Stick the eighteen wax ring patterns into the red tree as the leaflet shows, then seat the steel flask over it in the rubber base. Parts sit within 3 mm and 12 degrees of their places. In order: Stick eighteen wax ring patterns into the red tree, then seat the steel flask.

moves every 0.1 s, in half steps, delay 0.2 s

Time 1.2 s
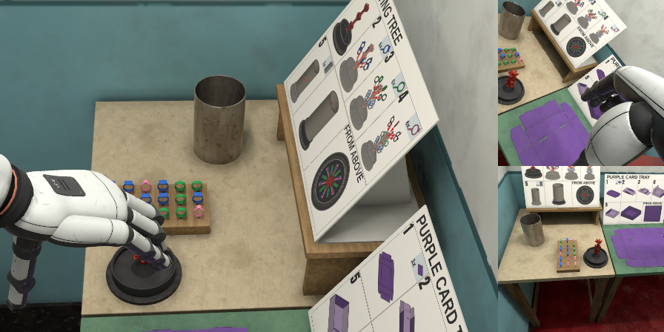C543 R459696411500600500582500557136t521485675i530648677m506649678r482650673l460647646e332638381

hold
B503503500
B512509500
B523518500
B533527500
B540533499
B544535499
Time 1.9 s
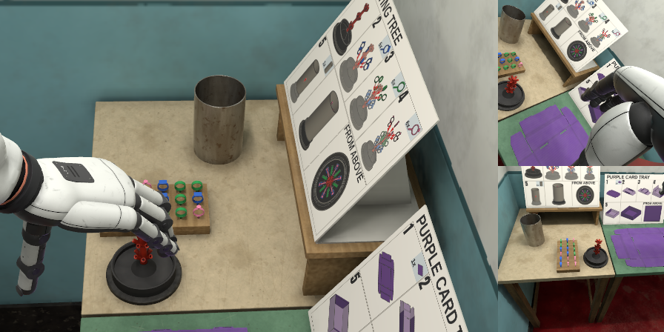C543 R461696419500600501582499557136t521485675i530648677m506649678r482650673l460647646e334638387

B546536500
B543535500
B536530500
B529523500
R498498495 B519515500
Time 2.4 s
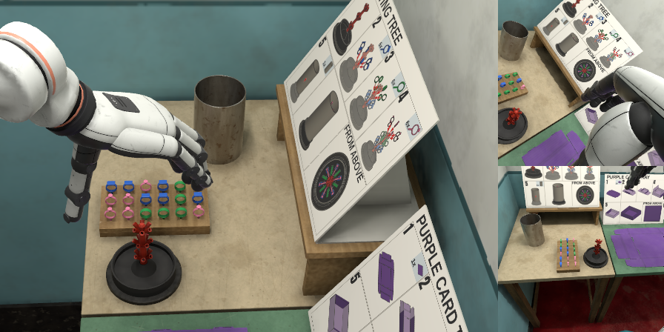C543 R470696449500600500582500557136t521485675i530648677m506649678r482650673l460647646e342638416

hold
hold
hold
hold
hold
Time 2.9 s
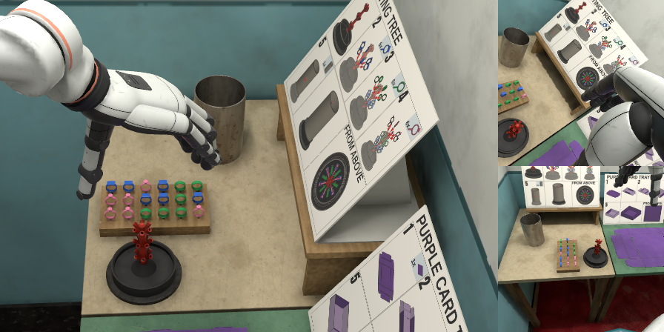C543 R472696456500600500582500557136t521485675i530648677m506649678r482650673l460647646e345638427

hold
hold
hold
R500510500e500510500
R500526500e500526500
R498540499e500538500
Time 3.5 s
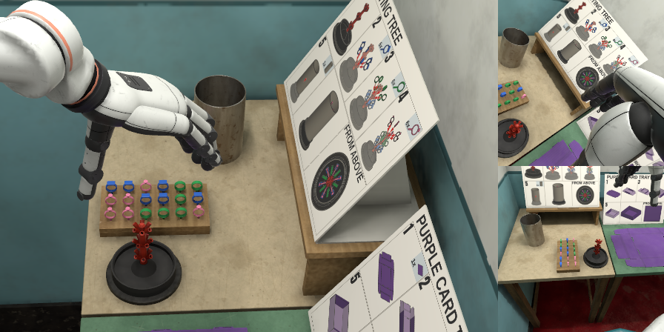C543 R472696456500600500582500557136t521485675i530648677m506649678r482650673l460647646e345638427

R498544499e500542500
R498542499e500542500
R500532500e500540500
R500514500e500524500
hold
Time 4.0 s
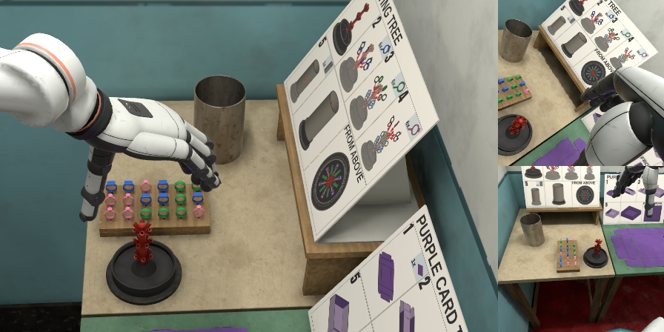C543 R472708456500600500582500557136t521485675i530648677m506649678r482650673l460647646e345647427

hold
hold
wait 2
Ri499500500m500495500
Ri496500500m500466495r500478502l501493503
Ri494500500m501428470r500439488l503462509
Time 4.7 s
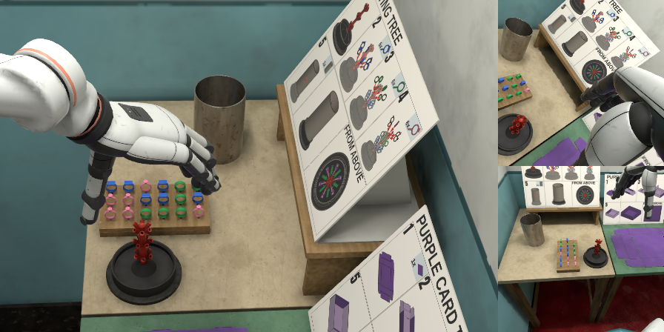C543 R472709456500600500582500557136t521485675i530648677m506649678r482650673l460647646e345650427

Ri493500499m502429443r503414448l509419487
Rm503457441r503436427l509419448
Rm502485466r502474445l505455435
Rm501496489r501497478l501492460
Rm500498493r501500495l501503484
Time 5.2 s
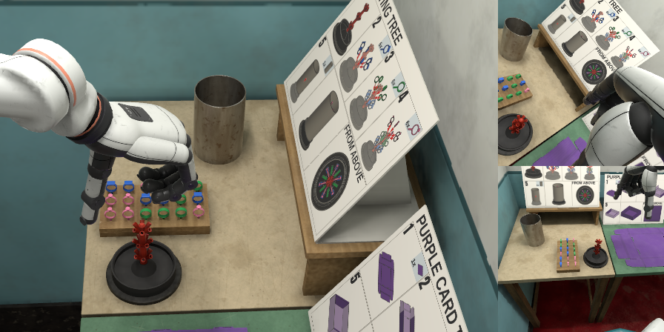C543 R472709456500600500583500556099t521484675i522644678m508565616r485556610l470554614e345650427

R500502500t500501500i499500500r501501493l501502493
R499510513500494500500t500507501i500494500r500501494
R499520532499486497500t500512501i500490500
R500530552498480495500t500515501i501489500
R500538565496476494500t500513500i500490499
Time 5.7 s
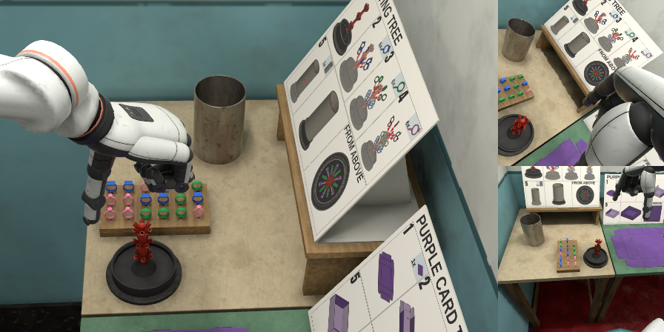C543 R472710459500600500581500559089t522489676i521638679m508562606r486557594l470556584e346650427

R499546574498472495500t500512500i500489500
R500552582499468493500t500513500i500488500
R499556589499466491500t500513500i500487500
R498558591501466492500t500511500i500488500
R499558589502466490500t500510500i500488500
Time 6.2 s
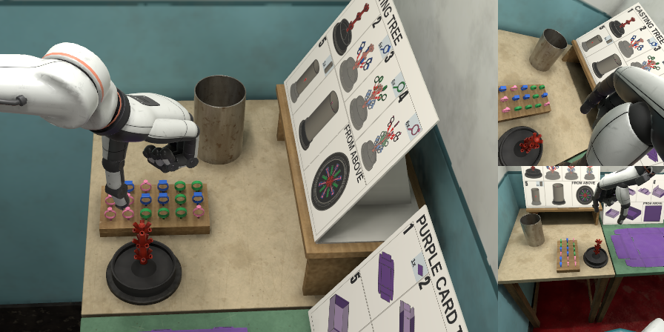C543 R473722478506600497562499578058t522511677i522619678m508562606r486557594l470556584e352650427

R501558590502464490500t500510500i500488500
R500558591504464491500t500509500i500488500
R499558589504464491500t500509500i500488500
R498558586504466491500t500510500i500488500
R499558584506466492500t500510500i500488500
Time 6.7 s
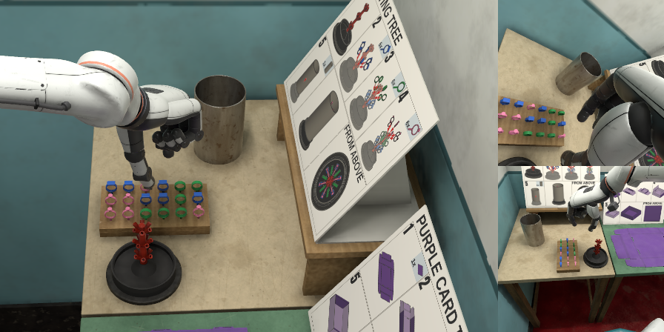C543 R474738504514599499533496594032t522527677i522600678m509562606r486557594l470556584e365650431

R502556577506468492500t499511500i500489500
R501556570506470492500t500511500i500494500
R499546558505476493500t500511500i500497500
R500542546506482496500t501505499i501492498m500500499r500501499
R500532526506488496500t499500500i500499500r500501500
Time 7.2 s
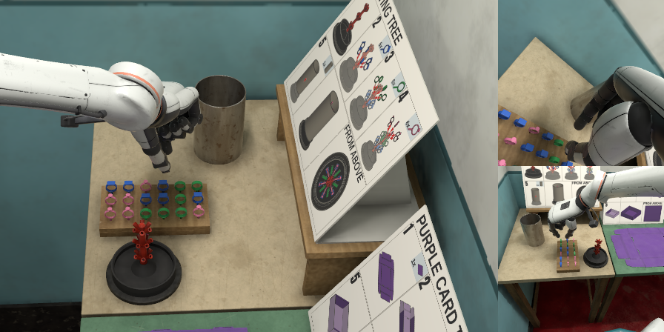C543 R474754525521598506503493600008t521544677i522584678m509562606r486557594l470556584e380654441

R499526506t500501500i500499500
R499512497503500499500t500510498i501493498m500500497r500500498l500500498
Rt500503500i500502500m500500501r500499500l500500501
R501500498m500500501l500500501
Rr500500501
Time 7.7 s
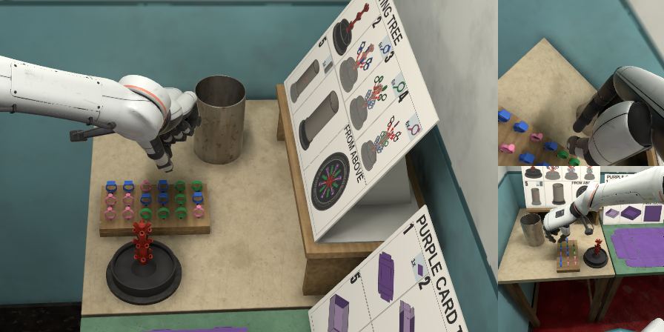C543 R475761531522597509495491600000t522553675i523577677m509562604r486557593l470556583e386657445

hold
Rt500499500
R497496497
R497494497
hold
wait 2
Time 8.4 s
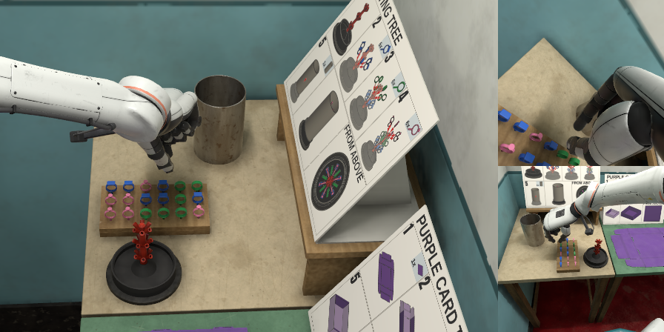C543 R475761530522597510496491599002t521549676i523583678m509562606r486557594l469556585e386657445

R495506491
R492514483
R490516478
R491514481
R495508487
hold
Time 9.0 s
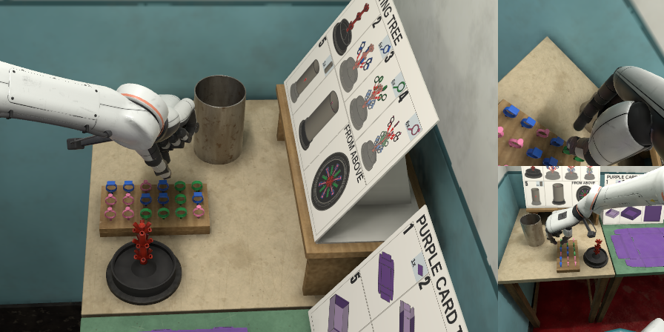C543 R473764528522597510496491599002t521549676i523583678m509562606r486557594l469556585e385657444

hold
hold
R498512499
R498524499
R499528497
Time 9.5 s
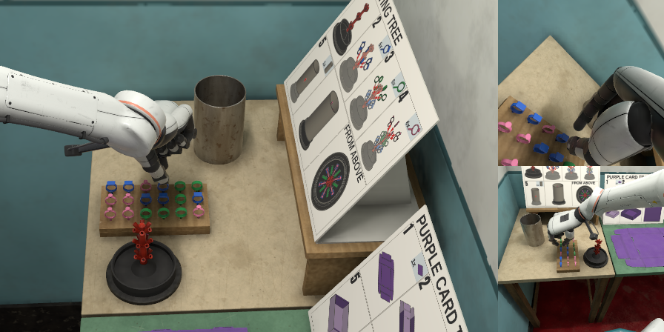C543 R473765526522597510496491599002t521549676i523583678m509562605r486557594l469556585e385656444

R499522497
R499516497
R498508499
hold
hold
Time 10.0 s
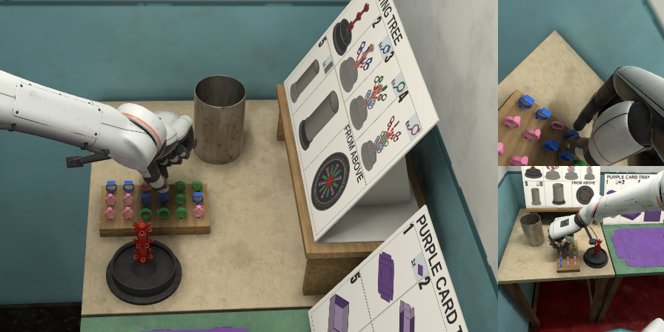C543 R473771526522597510496491600002t521549676i523583678m509562606r486557594l469556585e388658445

R499498497
hold
Rt500502500i500498500
Rt500505500i500496500
hold
Rt500502500i500498500
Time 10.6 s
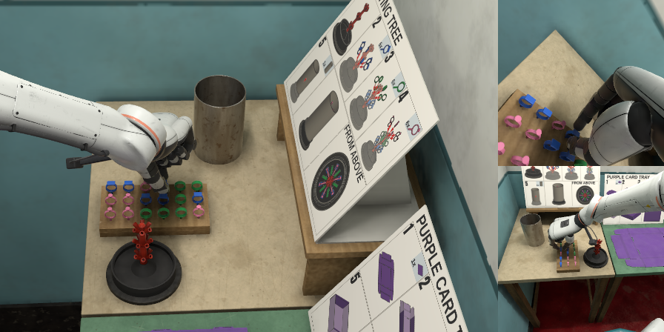C543 R473772526522597510496491599001t521550676i523582678m509562605r486557594l469556585e388658445

Rt501503499i501497499m500500499r500500499l501500499
Rt501506498i501493498m500500496r500501496l501500497
Rt501509497i501490497m500500495r500500496l501501496
R499492497i501491497m500500495r500500496l501501496
R499484497t501510497i502491497m500500495r500500496l501501496
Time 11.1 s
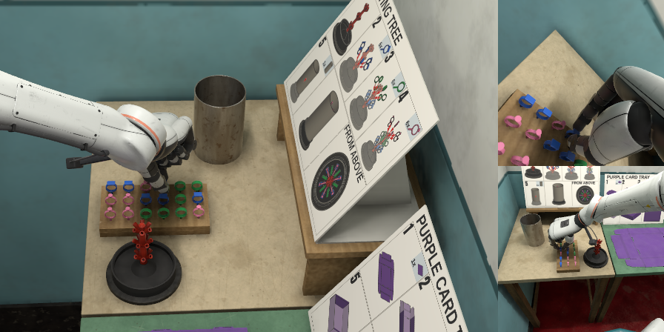C543 R473772526522597510496491599000t521552677i523580678m509562604r486557592l470556583e388658445

R498474499m500500496r500500496
R498466499m500500496r500501496l500501497
R498456499i501491497m500500496r500501496l500501497
R500448496499502502500m500500496r500501496l500501497
R501444487501514507500m500500496r499501496l500501497
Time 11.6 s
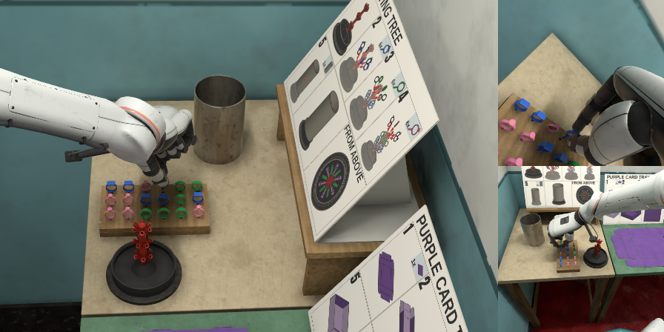C543 R473767526522597510496491599000t521553676i524579678m509562596r486557586l470557577e386657444

R502450475503526514500m500501496l500501497
R503452462504532517500r499502498
R502454451503532519500
R501458442506532518500
R503460436506532516500m500501499r500502499
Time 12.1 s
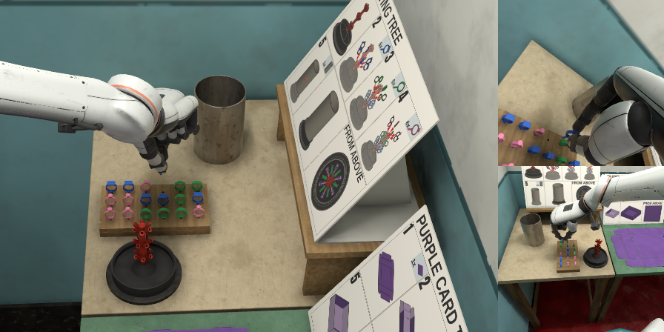C543 R473753521515599509513489599000t521553676i523579678m509563590r486559580l469559573e379654440

R501464431506532518500
R501466426507534518500
R501472422508532517500
R501474420506532516500
R501480420506532516500
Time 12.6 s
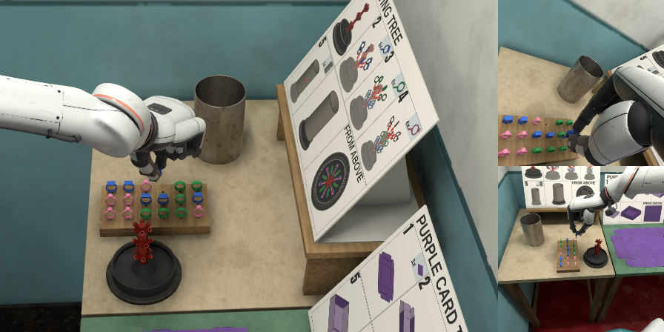C543 R473743504501599514545487588000t521553676i523579678m509565589r486561579l469559572e369651432

R500484419508532517500
R499490421508532517500
R499494421509534515500
R499502426507534514500
R498510434507532514500
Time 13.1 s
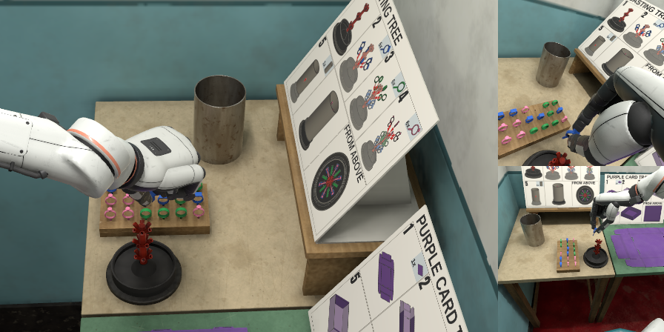C543 R472738483492597524572488569000t521553676i523579678m509565589r486561579l469559572e360650428

R499518441510532513500
R498526449510532513500
R495534456508534512500
R493538465509534510500
R493544475509534508500
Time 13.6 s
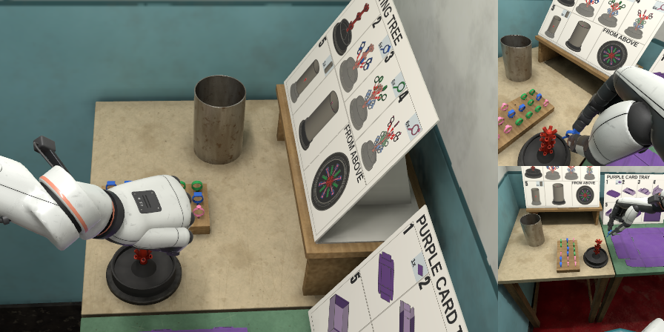C543 R472741466490592538591493541000t521553676i523579678m509565589r486561579l469559572e354650428

R494546484510534507500
R493546495512534503500
R493546506513532501500
R492540518506520501500
R493534527
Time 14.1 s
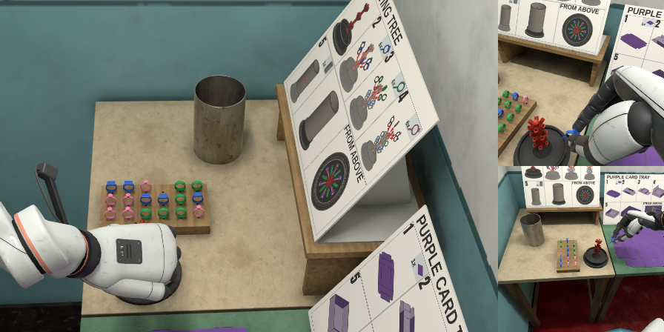C543 R471752461498586551600498509000t521553676i523579678m509565589r486561579l469559572e350650428

R495526526
R497516516
R499506506
hold
hold
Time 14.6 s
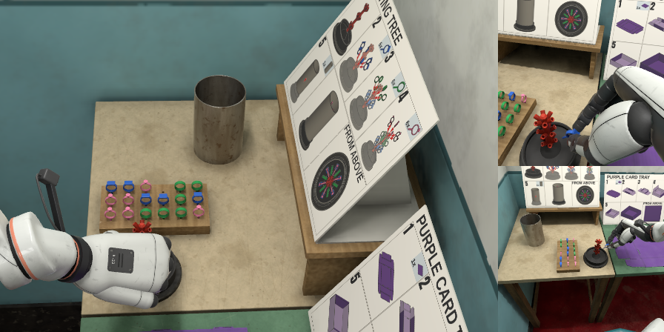C543 R470760466502585553600498500000t521553676i523579678m509565589r486561579l469559572e352650428

hold
hold
hold
R499500502
R501500503
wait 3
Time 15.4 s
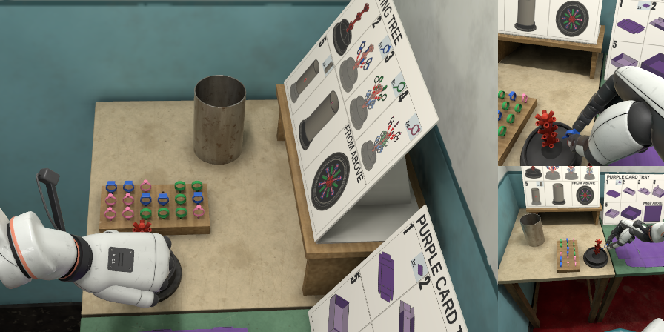C543 R470761467502585553600498500000t521553676i523579678m509565589r486561579l469559572e352650428

R497510507
R496518514
R496518514
R499510508
R498506506
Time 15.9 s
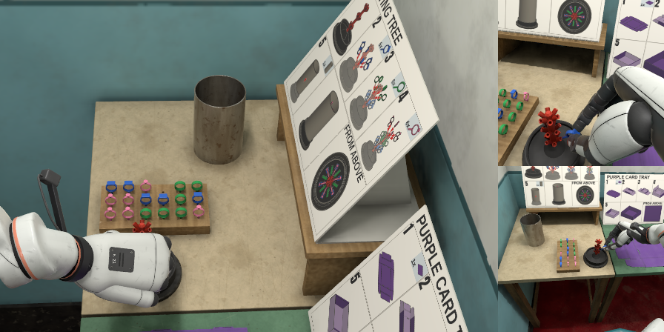C543 R470763469502585553600498500000t521553676i523579678m509565589r486561579l469559572e353650428

R498506506
R499504506
R499504506
hold
hold
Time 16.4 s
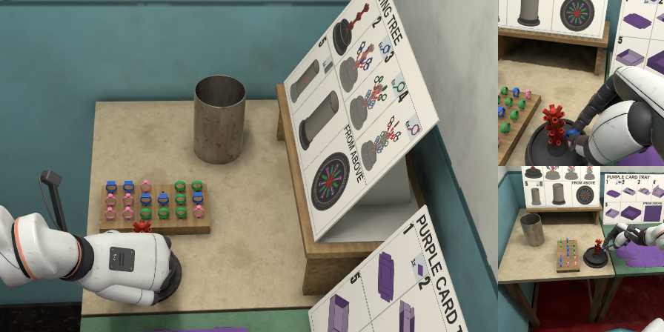C543 R470765471502585553600498500000t521553676i523579678m509565589r486561579l469559572e355650428

hold
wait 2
Rt501505499i501496499
Rt500499500i500499500
Ri500501500
Rt500498500i500501500
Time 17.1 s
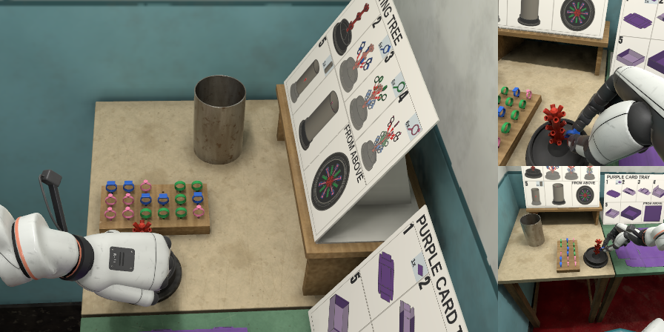C543 R470765471502585553600498500000t521552677i523579678m509565589r486561579l469559572e355650428

Rt500498500i499502500
Rt500498500i499503500
Rt500496500i499506500m500497504r500497504l500498504
Rm500499505r500496505
Rm500498510r500499507l501497508
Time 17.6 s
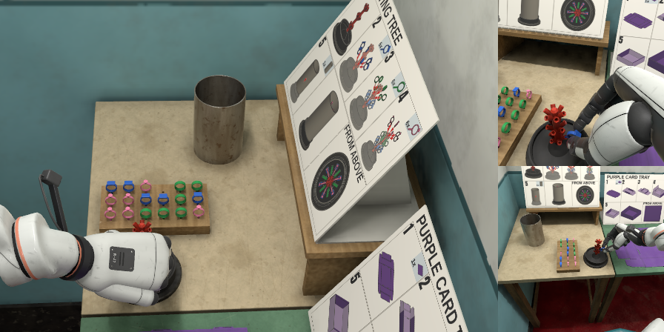C543 R470766471502585553600498500003t521549677i523582678m509564589r486561580l469559572e355650428

Rm500500507r500499505l501499505
Rm500500504l500500504
Rm500500503r500500503l500500502
Rm500500503r500500503l501500502
Rm500500503r500500503l501500502
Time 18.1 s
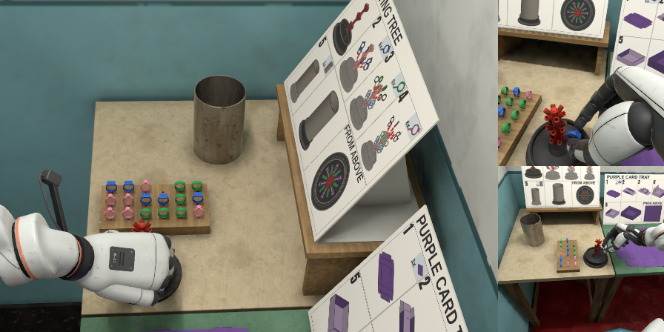C543 R470766471502585553600498500007t521546677i522587678m509562600r486557588l469556581e355650428

Rm499500503r500500503l501500502
R499496497t501501500i500498500m499500503r500500503l500499502
R499492491t501505499i501494499m500500501r500500501l500499500
R501484483t500502500i500497500m500500501r500500501l500500501
R503476477t500502499i500498499l501500500
R502468479496492498500t500505499i500495499m500500498r500500498l501500498
